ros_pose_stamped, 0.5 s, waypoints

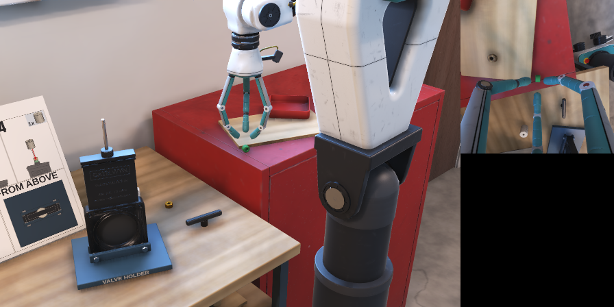R 446 -202 152, 0 0 -100, -67 74 0, 27, tips 0 -20 199, 18 10 199, -17 10 199. Camera -363 602 691, 65 -61 -46, -69 -73 -1
pose: {position: {x: 0.4462, y: -0.2022, z: 0.1518}, orientation: {x: 0.358, y: -0.934, z: 0.000, w: 0.000}}
gripper: {position: 0.0275}
thumb: {thumb_x: 0.0000, thumb_y: -0.0200, thumb_z: 0.1994}
index: {index_x: 0.0176, index_y: 0.0102, index_z: 0.1993}
middle: {middle_x: -0.0172, middle_y: 0.0102, middle_z: 0.1992}

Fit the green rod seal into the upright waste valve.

pose: {position: {x: 0.4450, y: -0.2021, z: 0.1505}, orientation: {x: 0.089, y: -0.996, z: -0.002, w: 0.001}}
gripper: {position: 0.0278}
thumb: {thumb_x: 0.0000, thumb_y: -0.0202, thumb_z: 0.1995}
index: {index_x: 0.0177, index_y: 0.0103, index_z: 0.1991}
middle: {middle_x: -0.0174, middle_y: 0.0104, middle_z: 0.1992}
